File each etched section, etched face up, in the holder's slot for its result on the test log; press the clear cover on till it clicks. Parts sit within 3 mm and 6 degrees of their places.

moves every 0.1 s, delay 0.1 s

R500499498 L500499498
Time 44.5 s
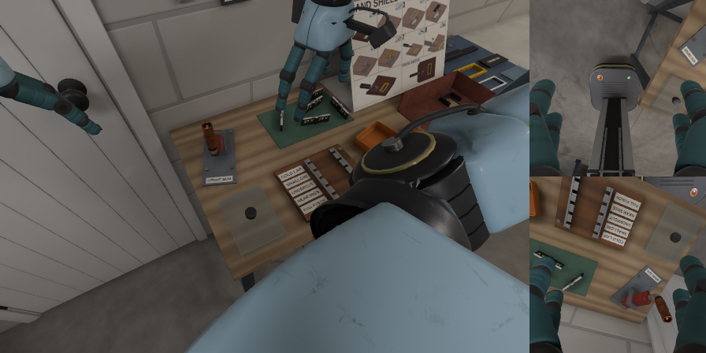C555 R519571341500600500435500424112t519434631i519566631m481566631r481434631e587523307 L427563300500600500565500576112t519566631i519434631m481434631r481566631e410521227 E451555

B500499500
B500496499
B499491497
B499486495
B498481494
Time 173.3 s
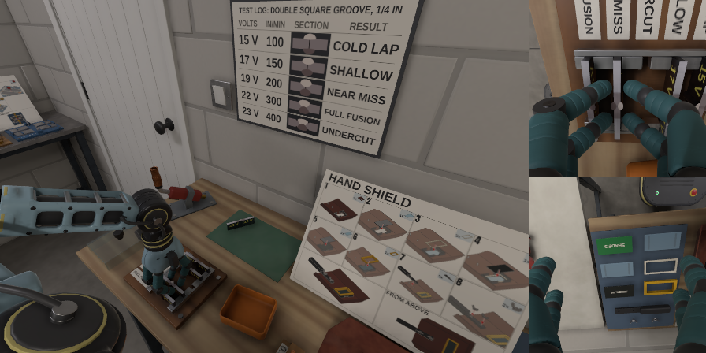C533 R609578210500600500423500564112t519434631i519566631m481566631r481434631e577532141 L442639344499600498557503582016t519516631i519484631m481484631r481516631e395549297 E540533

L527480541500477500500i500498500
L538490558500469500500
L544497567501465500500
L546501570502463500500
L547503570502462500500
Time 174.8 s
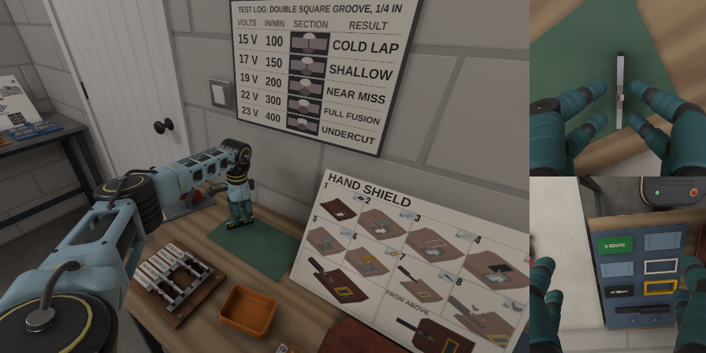C533 R608578210500600500423500564112t519434631i519566631m481566631r481434631e576532141 L478639401500600499463501593020t519518631i519482631m481482631r481518631e440575335 E540533

hold
hold
L499506499t500495500i500505500m500506500r500495500
L499512499501501500500
L499515499t500495500i500505500m500506500r500495500
L499514499t500495500i500505500m500506500r500495500
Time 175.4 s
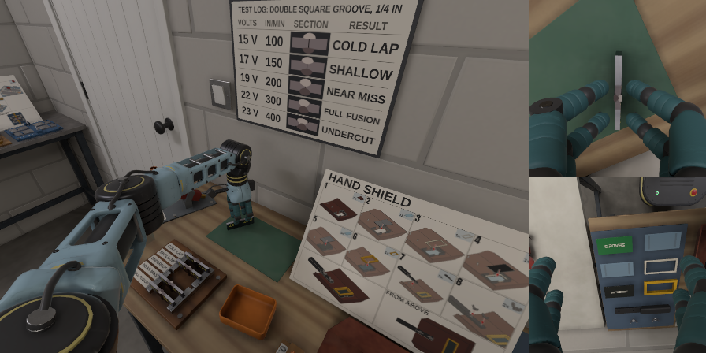C533 R608578210500600500423500564112t519434631i519566631m481566631r481434631e577532141 L478641401500600500463500593012t519514631i519486631m481486631r481514631e440576335 E540533

L499509499t500495500i500505500m500506500r500495500
L500505499t500495500i500505500m500506500r500495500
Lt500499500i500505500m500501500r500495500
Lt500497499i500503499m500505498r500496499
Lt500493497i500509496m500511495r500491496
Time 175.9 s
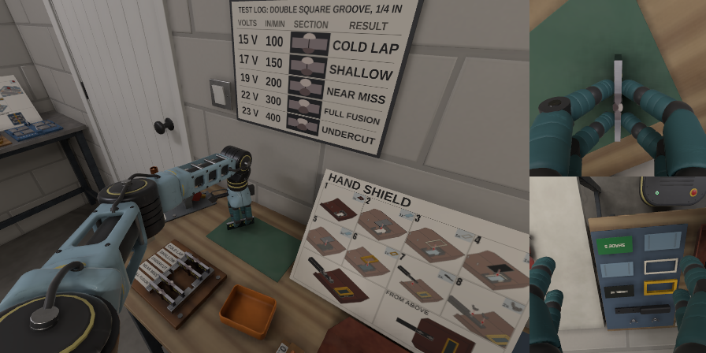C533 R608578210500600500423500564112t519434631i519566631m481566631r481434631e577532141 L478644401500600500463500593003t519510632i519490632m481490632r481510632e441577336 E540533

Lt500489495i500514492m500517491r500485492
Lt500489495i500515492m500518491r500484492
L499499499
L499492499m500517492
L499483499500501501500
L497467495500506501500
L493457488500513502500
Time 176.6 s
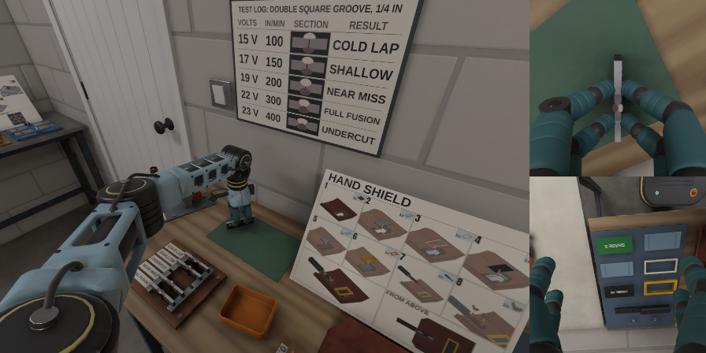C533 R608578210500600500423500564112t519434631i519566631m481566631r481434631e577532141 L478642401500600500464500593001t519509631i519491631m481492631r481509631e439576335 E540533

L481460471500522502500
L470471453499529503500
L461484439499534504500
L457492432499536504500
L455497429499537504500
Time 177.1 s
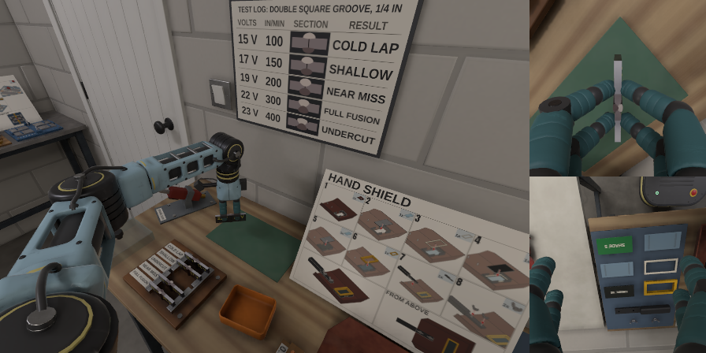C533 R608578210500600500423500564112t519434631i519566631m481566631r481434631e577532141 L469630387496600502495498600001t519508631i519491631m481492631r481509631e418569327 E540533

L456499428499537504500
L456499429499537504500
L458501431499535504500
L463506439499530503500
L469512449499523502500e476477458
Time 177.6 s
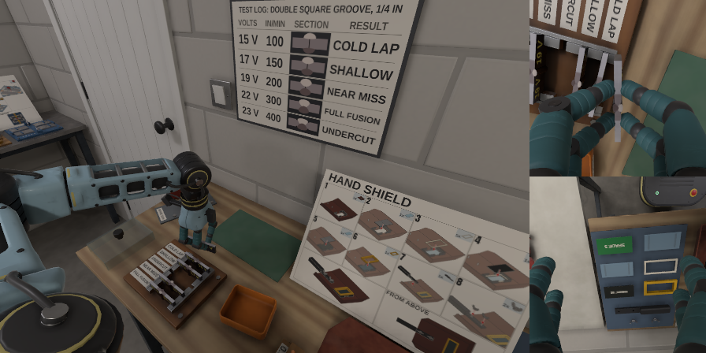C533 R609578210500600500423500564112t519434631i519566631m481566631r481434631e577532141 L452630361492600506543498590001t519508631i519491631m481492631r481509631e399556307 E540533

L478517464499515501500
L487519478
L494515489
hold
hold
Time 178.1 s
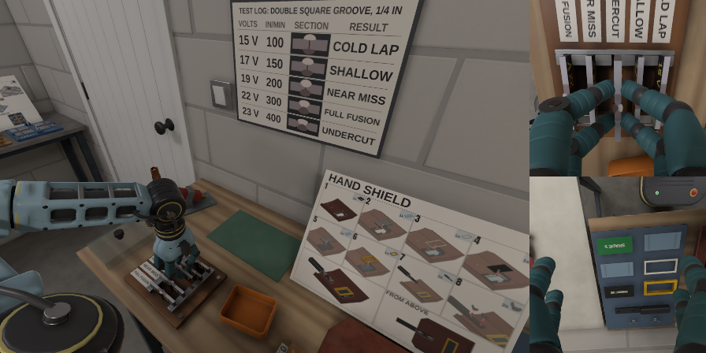C533 R609578210500600500423500564112t519434631i519566631m481566631r481434631e577532141 L446636350492599507558499582001t519508631i519491631m481492631r481509631e396553300 E540533

hold
hold
L500504499499500500500
L500509499
L501510498
L502508498499500499500
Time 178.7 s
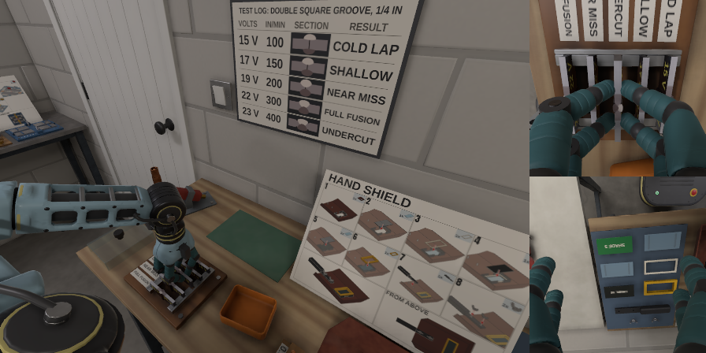C533 R609578210500600500423500564112t519434631i519566631m481566631r481434631e577532141 L446639349492600506558500582001t519508631i519491631m481492631r481509631e396553302 E540533

L501506498498500497500
L500505499496500495500
L498506500495500493500
L498505501495501493500
hold
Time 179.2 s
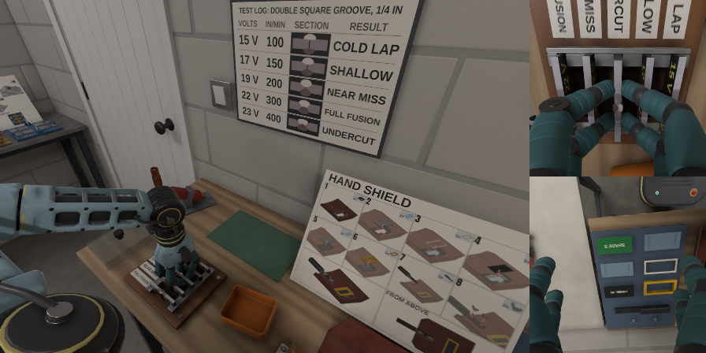C533 R609578210500600500423500564112t519434631i519566631m481566631r481434631e577532141 L446641349498600501558500582001t519509631i519491631m481492631r481509631e396554302 E540533

L499501500498500497500
hold
hold
hold
hold
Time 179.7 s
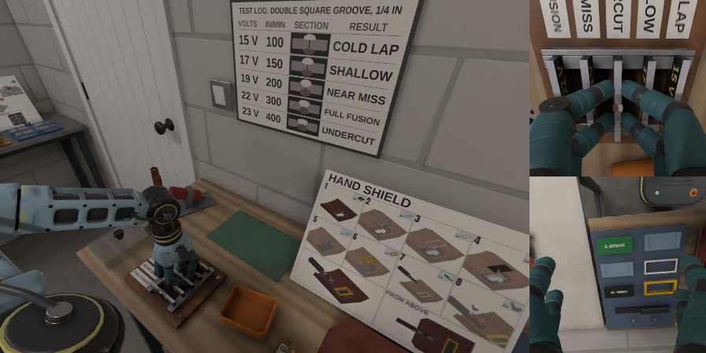C533 R609578210500600500423500564112t519434631i519566631m481566631r481434631e577532141 L445642349501600499558500581002t519509631i519491631m481491631r481509631e396554302 E540533

Lt500495498i500508497m500509496r500492496
L500499499t500501500i500501500m500499500r500499500
L500498499t500502500i500498500m500498500r500502500
L500494499t500504500i500496500m500496500r500504500
L500484499t500510500i500489500m500489500r500510500
L497473501t500518500i500481500m500482500r500518500
L484464509t500515500i500485500r500515500
L468462519501501500500e493495482
